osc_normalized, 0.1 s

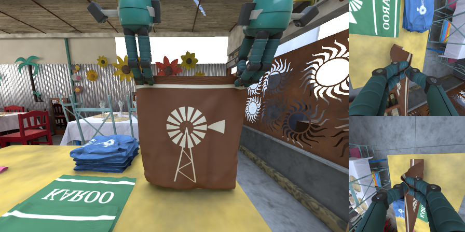R 490 -164 1136, 43 2 -90, -90 -1 -43, 0, tips 0 -4 146, 12 5 147, -12 4 146. L 491 67 1141, 42 0 -91, 91 -1 42, 0, tips 0 3 146, 12 -5 147, -12 -5 148. Base. Head 0 10. Camera 201 0 1098, 99 0 -17, 0 -100 0

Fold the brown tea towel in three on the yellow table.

[0.056, 0.000, 0.062, 0.001, -0.024, 0.000, 1.00, 0.000, 0.000, 0.000, 0.000, 0.000, 0.000, 0.000, 0.000, 0.000, 0.057, 0.000, 0.059, -0.001, -0.029, 0.000, 1.00, 0.000, 0.000, 0.000, 0.000, 0.000, 0.000, 0.000, 0.000, 0.000, 0.000, 0.000, 0.000, 0.000, 0.000]
